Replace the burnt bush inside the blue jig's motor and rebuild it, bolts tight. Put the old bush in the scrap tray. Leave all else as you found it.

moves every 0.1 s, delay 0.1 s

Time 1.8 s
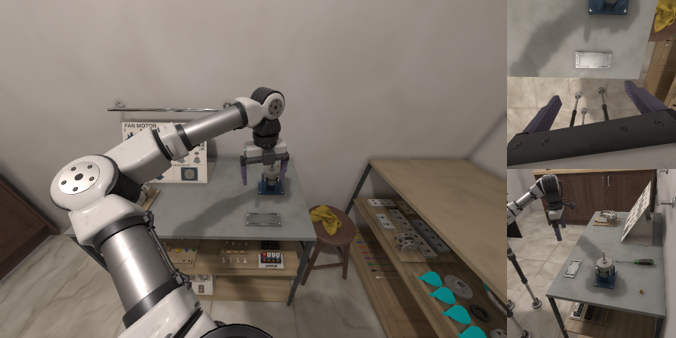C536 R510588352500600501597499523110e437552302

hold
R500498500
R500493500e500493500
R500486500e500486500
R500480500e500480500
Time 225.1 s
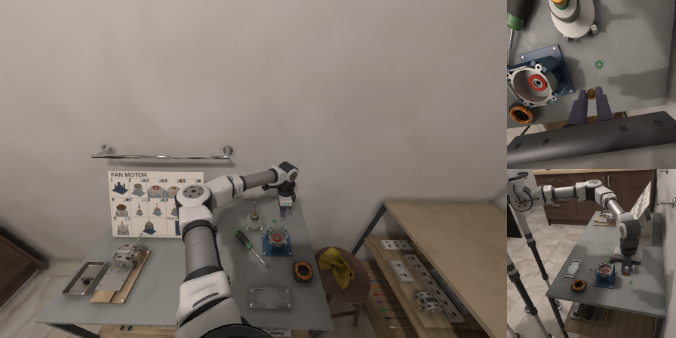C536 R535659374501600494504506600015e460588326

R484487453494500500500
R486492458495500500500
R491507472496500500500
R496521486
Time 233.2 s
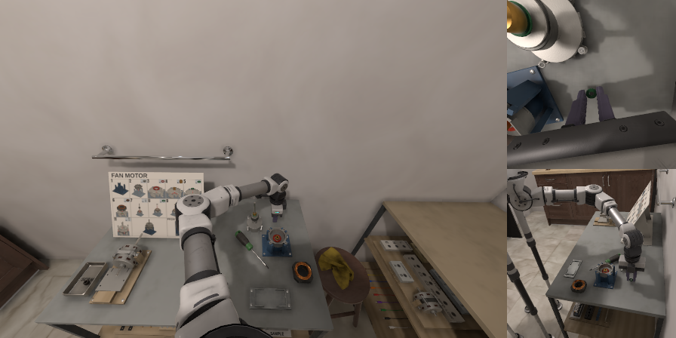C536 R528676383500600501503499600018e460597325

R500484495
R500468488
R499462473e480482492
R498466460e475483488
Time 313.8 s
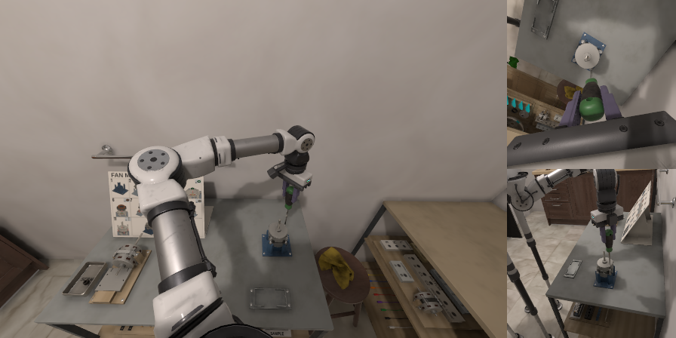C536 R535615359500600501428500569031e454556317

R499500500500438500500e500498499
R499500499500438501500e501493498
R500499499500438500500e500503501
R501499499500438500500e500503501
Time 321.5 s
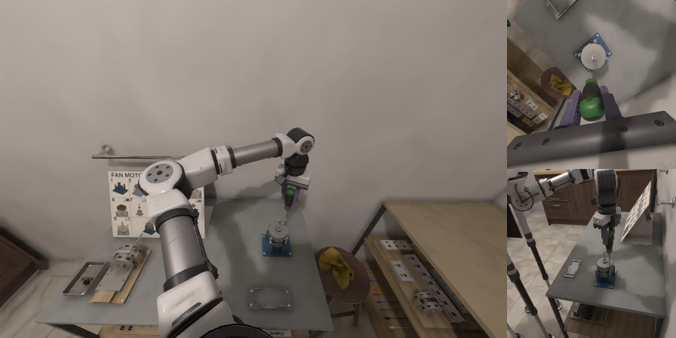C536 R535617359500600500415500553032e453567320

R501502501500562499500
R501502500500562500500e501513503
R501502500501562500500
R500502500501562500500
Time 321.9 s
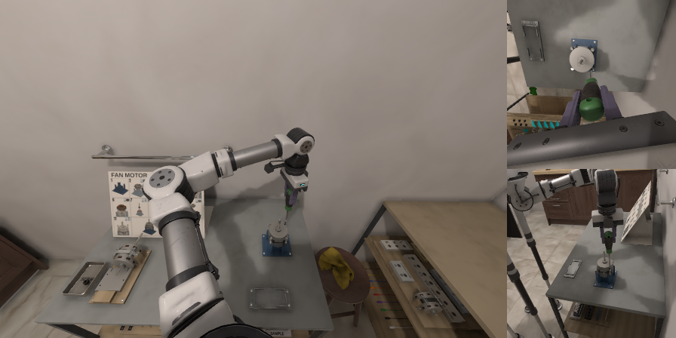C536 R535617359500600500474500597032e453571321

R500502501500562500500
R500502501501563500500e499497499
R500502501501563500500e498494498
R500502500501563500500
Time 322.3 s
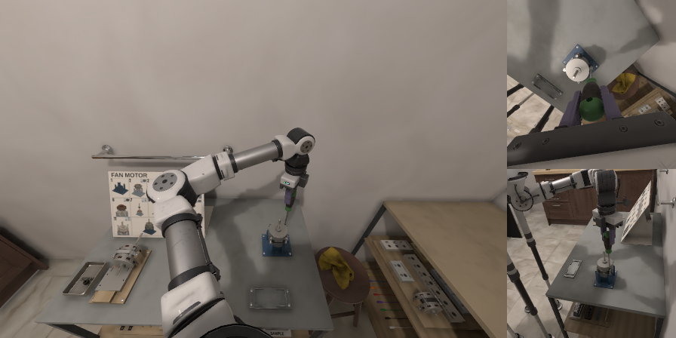C536 R535617359500600500564500577032e453573322

R500502500501563500500
R500502500501563499500
R500502500501563499500e498495498
R501502500500563500500
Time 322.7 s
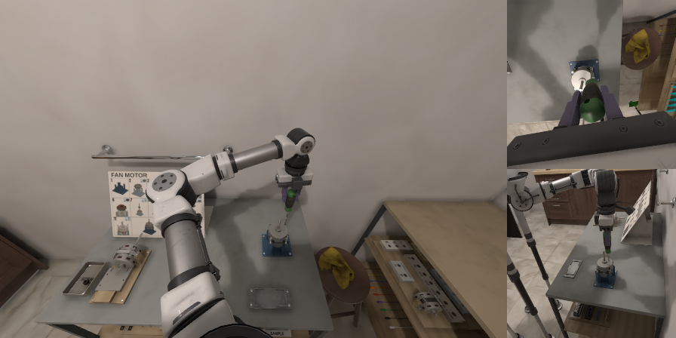C536 R535617359500600500600500501033e453574322

R500502500500558500500
R500502500500538500500
R500502500500516499500
R500502500500504500490
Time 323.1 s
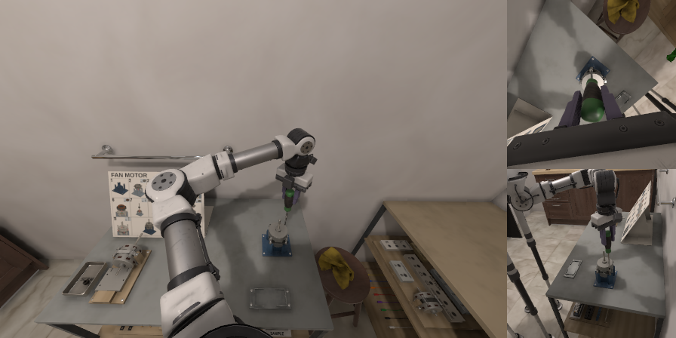C536 R535617358500600500574500433032e453573322

R500502500500501500490
R500502500500501500490
hold
hold
hold
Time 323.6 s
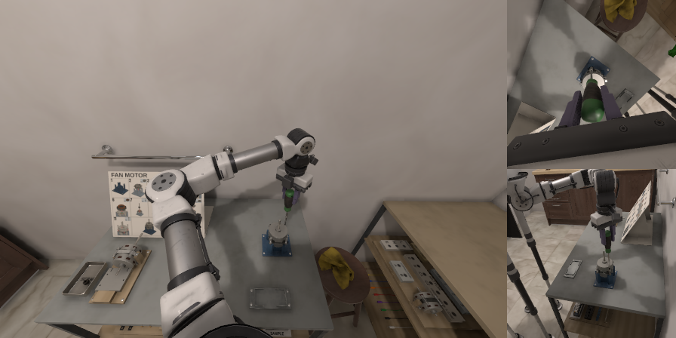C536 R535617358500600500572500431032e453574322

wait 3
R500497500500500500500
R500493500500495500500
R500492500500475500500
R501494500501453500500
R500499500500441500500
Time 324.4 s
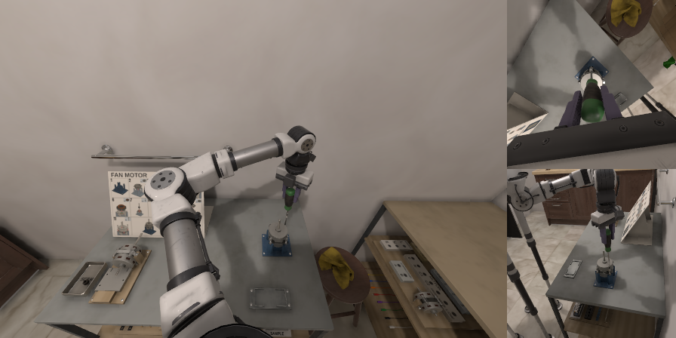C536 R535615358500600500587500450032e453572322

R500501501500439500500
R500501501500438500500
R500500500500438500500
R500501500500438500500
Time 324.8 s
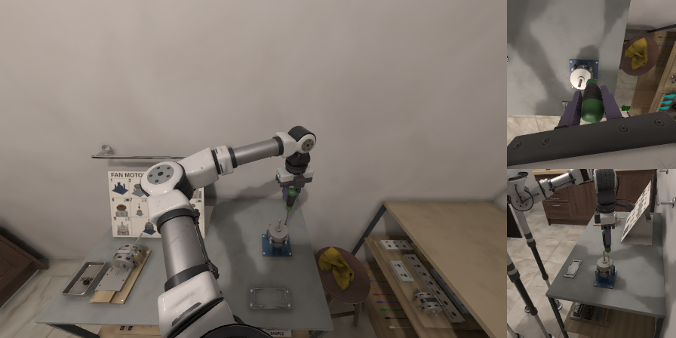C536 R536615359500600501593500536032e453567321

R500503500500443500500
R500505500500463499500
R500505500
R500504500500498500500
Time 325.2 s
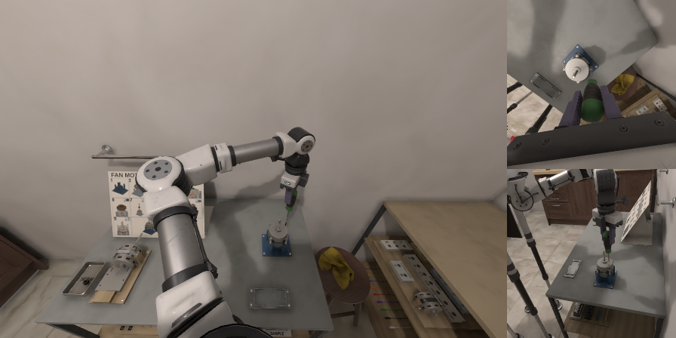C536 R535616359501600501552499586032e453563320

hold
hold
hold
R500501500
R500498500
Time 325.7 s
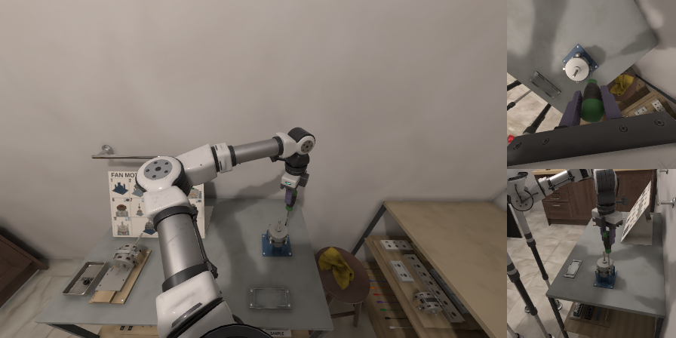C536 R536616359500600501551499586032e453563320

R501497500
R501498499
R501502499
R500506500
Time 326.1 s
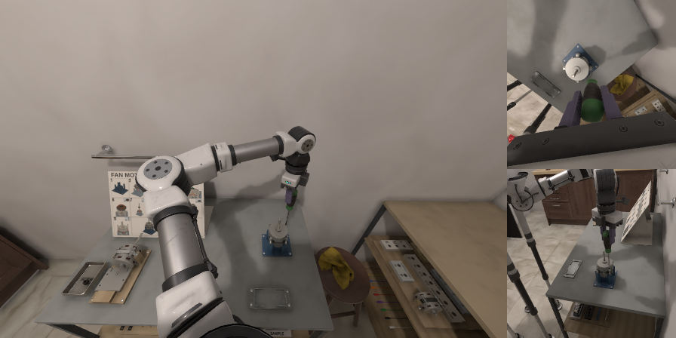C536 R536615358500600500552499586032e453563319

R500505500
hold
hold
hold
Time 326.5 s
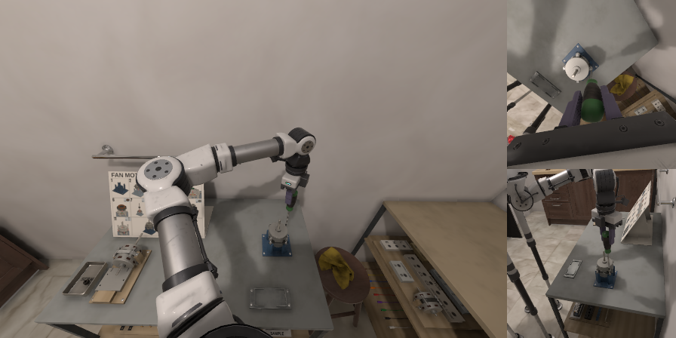C536 R536616358500600501552499585032e453563320

R500501500
R500498500
R499497501
R497498502
R498502501
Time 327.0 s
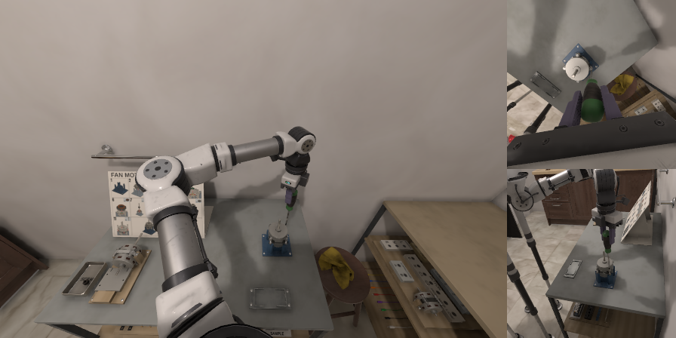C536 R535615359500600500552499585032e453563319

R499506500500499500500
R500505500
hold
hold
R500502500500516499500
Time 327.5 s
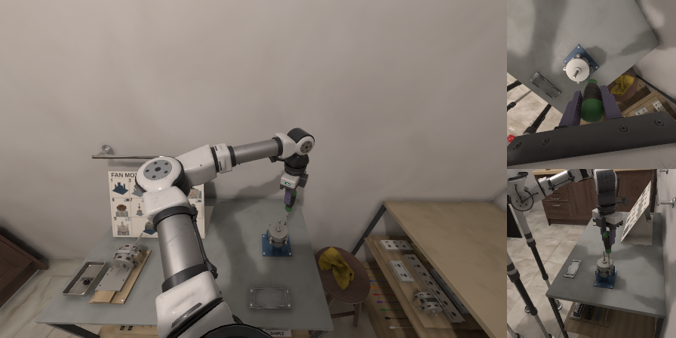C536 R535617359500600500551500586032e453563320

R500502500501533499500
R500502500501540499500
R500502500500541500500
R500502500500545500490
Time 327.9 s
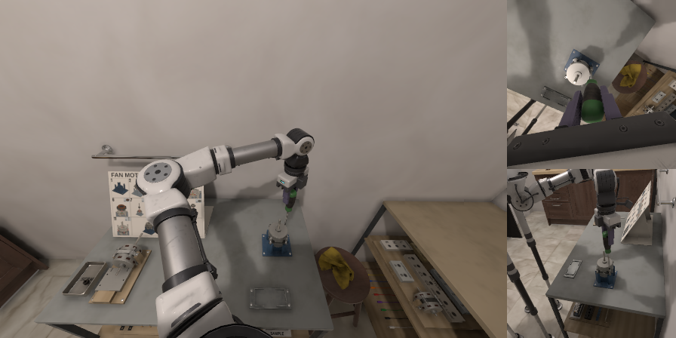C536 R535617359501600501579499562030e452566320

R501502500500549500490
R501502500500551500490
R500502500500548500490
R500502500500531500500
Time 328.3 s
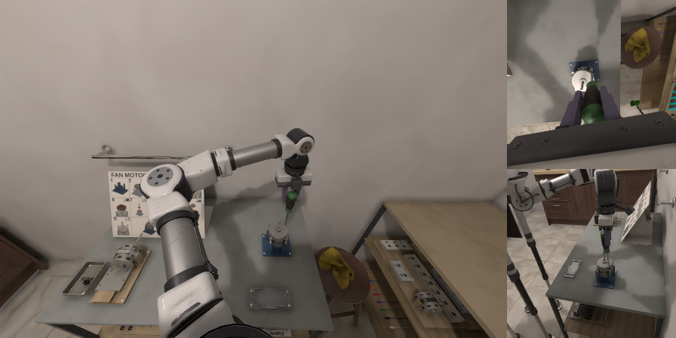C536 R535617359501600501600499500030e453569321

R500502499500514500500
hold
hold
hold
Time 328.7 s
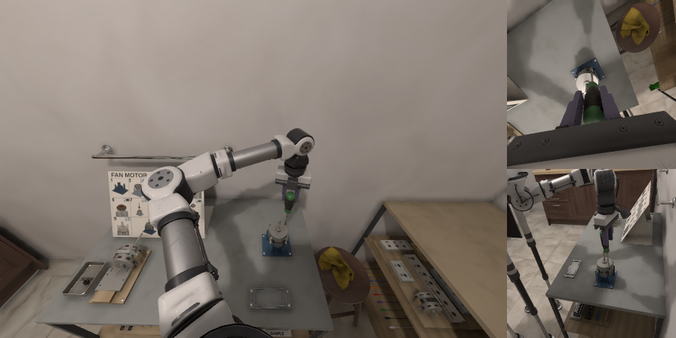C536 R535617358501600501596499473029e452571321

hold
R500496500
R500491500500496500500
R500483500500475500500
R500480499500452500500
R501488497500441500500
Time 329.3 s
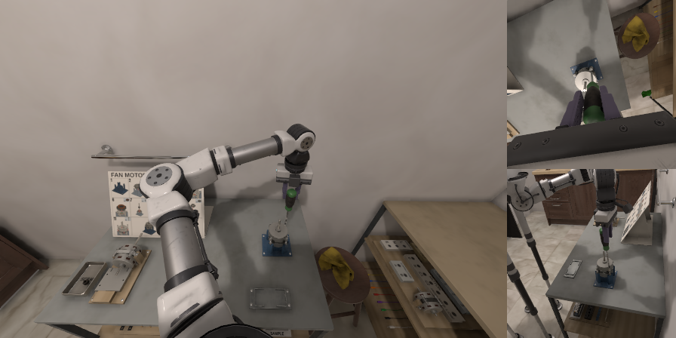C536 R535612358501600501600499496029e453568321

R503497496499439500500
R504501495499439500500
R505500493500439500500
R506500490500439500500
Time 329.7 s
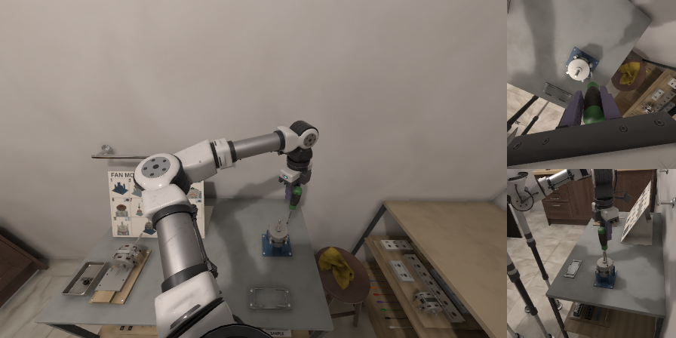C536 R536611357501600500567499575029e453561319

R505500488500439500500
R503500487500440500500
R501500485500441500500e498486493
R499500485500440500500e493500496
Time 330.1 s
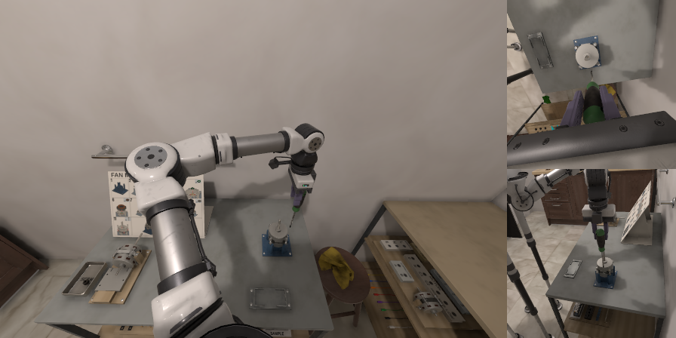C536 R538611351500600501486499599029e454553316

R497500486500439500500e491508498
R495501487500439500500e491513500
R494500488499439500500e491504496
R494500491500439500500e492503496
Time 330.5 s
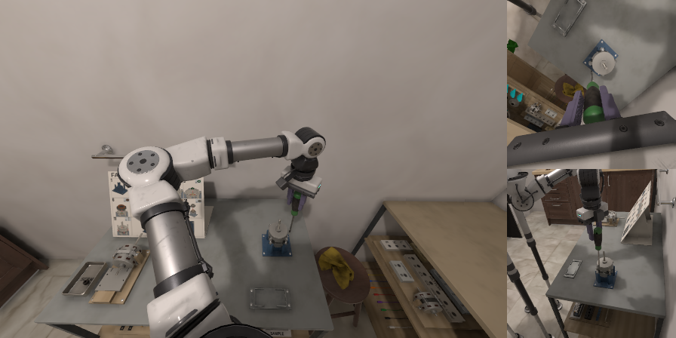C536 R537611346501600501415500552029e451555315

R494500493500439500500e494499495
R496500495500439500500e496498496
R497501497500439500500e498500498
R499503499500439500500e500503501
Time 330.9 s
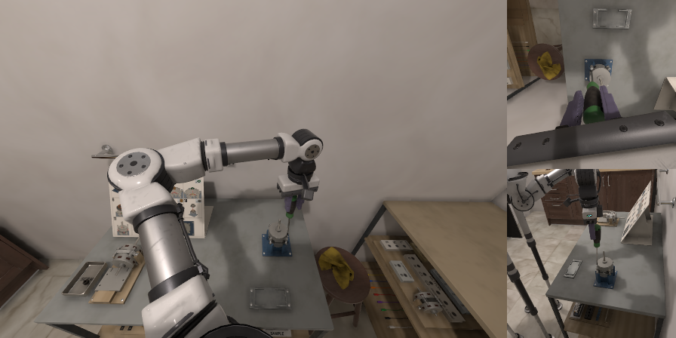C536 R535611343501600501406501467029e448555313

R500506500500439500500e500505502
R501507500500439500500e501498500
R501508500500441500500e504490498
R500508500500461500500
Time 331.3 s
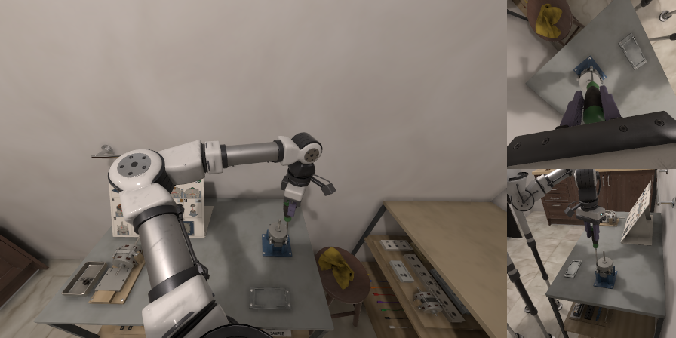C536 R535613343501600501466501406029e448555313

R500508500500484500500
hold
R500503500
hold
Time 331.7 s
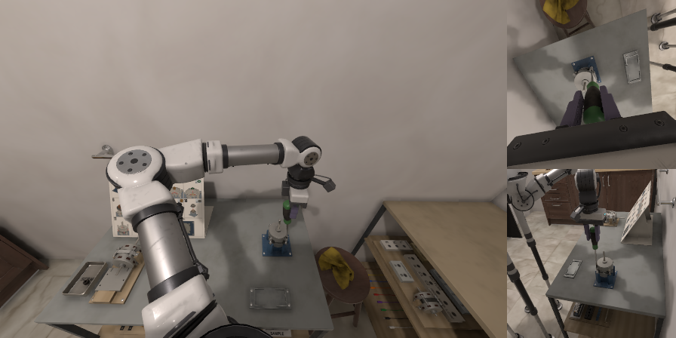C536 R535616343500600501490501401029e448553313

hold
R500503501499525500500
R500503501499549500500
R500503500500561500500
R500501500500562500500
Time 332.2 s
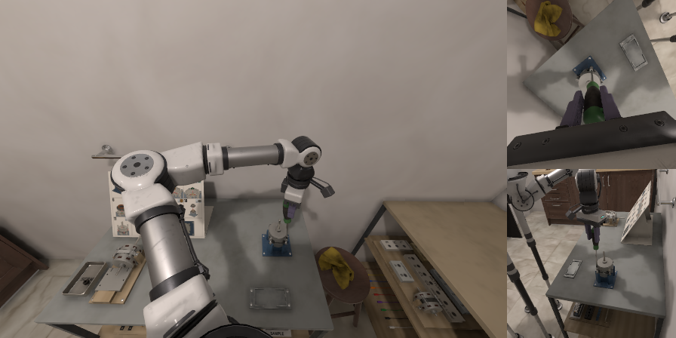C536 R535616343500600501448501415029e448556314

R500501500500562499500
R500501500499561500500e498522506
R499501500500561500500
R499501500500561500500
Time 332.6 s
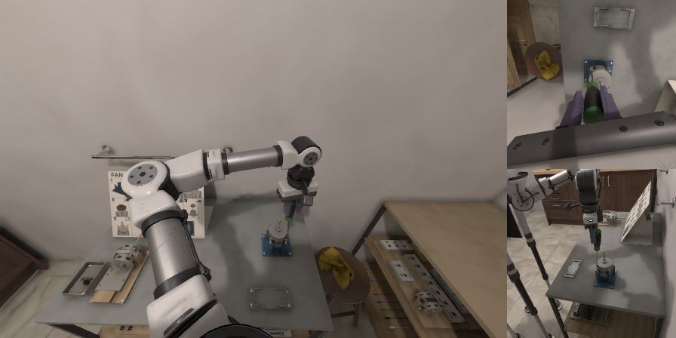C536 R535616343500600501401500486029e448564316

R499501500500562500500
R499501501500562500500
R499501501500562500500
R499501501500561500500e501504501
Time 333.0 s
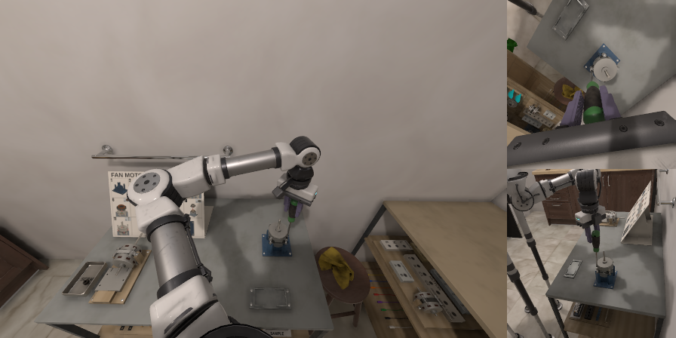C536 R534616343501600501426500568029e447570318

R500501501500561501500e500497500
R500501501500561501500
R500501501501561501500
R500501501501560500500e499498499
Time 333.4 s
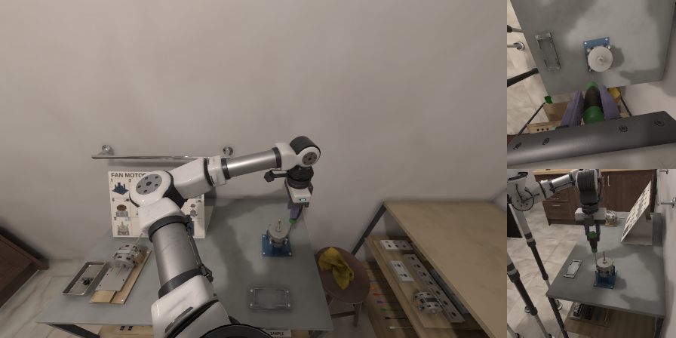C536 R534616343501600500505500600029e448572318

R500501501500560500500e498494498
R500501501500561500500
R501501501500561500500e500503501
R501501501500561500500e499495499
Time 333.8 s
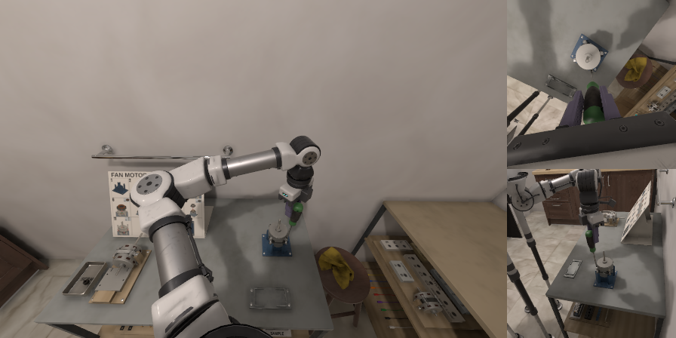C536 R534616343500600500580500559029e448572318

R500501500500561500500
R500500500500557500500
R500497500500536500500e500500500
R500493500500510500500e498484496
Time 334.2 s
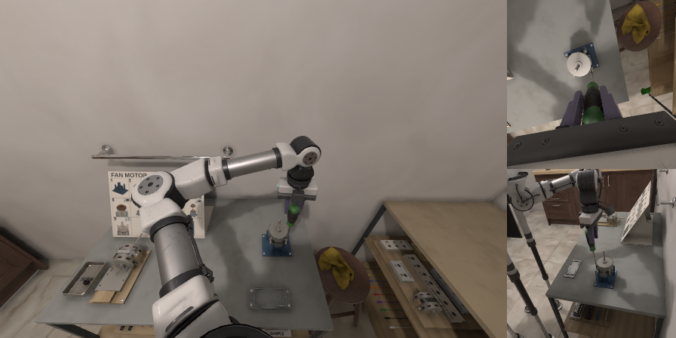C536 R535616343500600500598500481029e448573319

R500493500501477500500e498474493
R500497500500452500500e498476493
R499500500500440500500
R499499500500438500500e499488496
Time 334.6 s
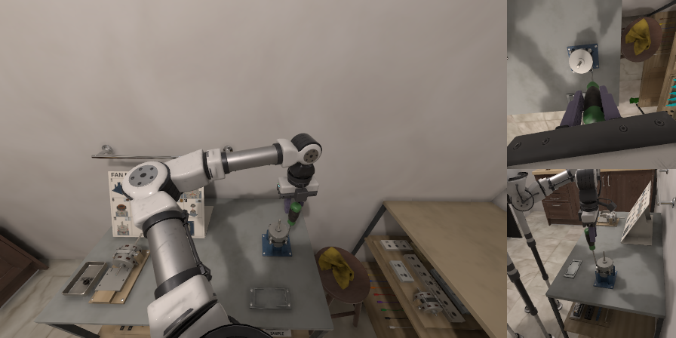C536 R535614344500600501598499522029e448565317

R499500500500438500500
R500500500500438500500
R500500500500438500500
R500500499500438500500e500485494
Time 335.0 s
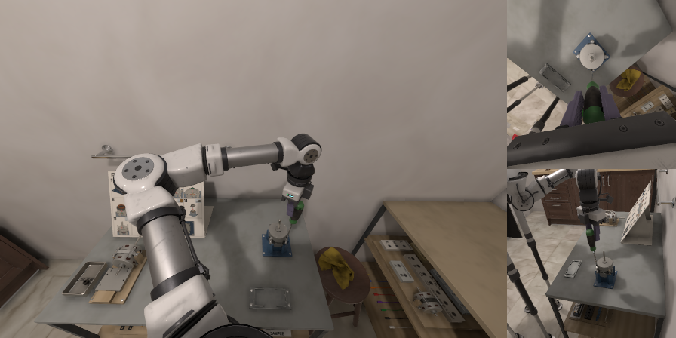C536 R534614343500600501544499590029e448558315

R500499499500439500500e499499499
R499500500500439500500
R500500500500438500500e498502500
R500500499500438500500e499501500
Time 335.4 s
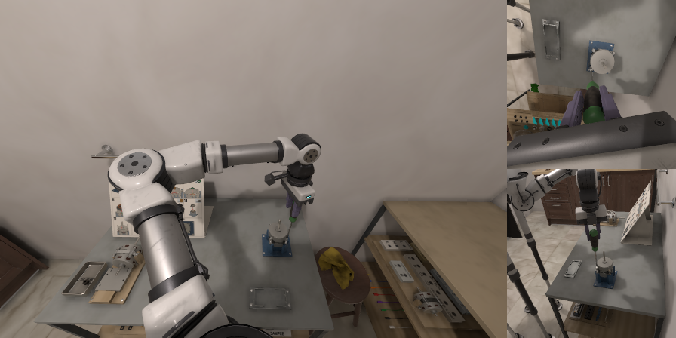C536 R534614343500600500457500590029e448555313

R501500499500438500500e499506502
R500500500500438500500e500501500
R500500500500438500500e502499500
R500500500500438501500e502497500
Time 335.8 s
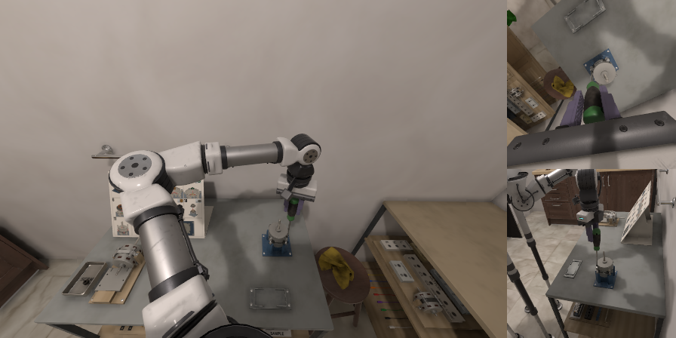C536 R534614343501600500403501523029e448556313

R501500500500438501500e501503502
R501500500500438500500e501498500
R500499500500438500500e500503501
R500499500500438500500e501499500
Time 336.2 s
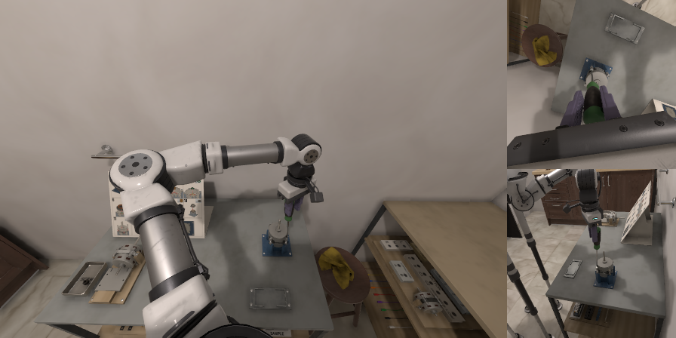C536 R535614343501600500422501438029e448556313

R501502500500438500500
R500503500500442501500
R500504500500463501500
R500504500500486500500
